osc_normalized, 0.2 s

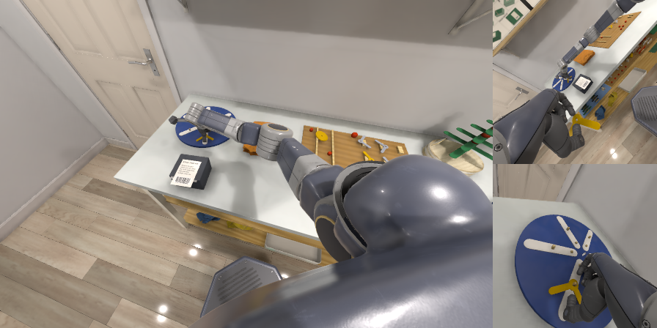R 726 -140 12, 0 0 -100, 92 -40 0, 26, tips 16 18 106, 16 75 107, 6 44 74, -10 41 62, -22 40 57. L 332 321 352, 0 0 -100, -50 87 0, 8, tips 18 -30 106, 18 -63 108, 6 -44 66, -10 -41 59, -21 -41 53. Base. Head -28 53. Camera 99 -33 584, 53 -28 -80, -47 -88 0

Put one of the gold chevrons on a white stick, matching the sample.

[-0.003, -0.001, 0.007, 0.000, 0.000, 0.000, 0.46, 0.000, 0.000, 0.000, 0.000, 0.000, 0.000, 0.000, 0.000, 0.000, 0.000, 0.000, 0.007, 0.000, 0.000, 0.000, 0.000, 0.000, 0.000, 0.000, 0.000, 0.000, 1.00, 0.000, 0.000, 0.000, 0.000, 0.000, 0.000, 0.000, 0.000, 0.000, 0.000, 0.000, 0.000, 0.000, 0.000, 0.000, 0.000, 0.000, 0.000, 0.000, 0.000]
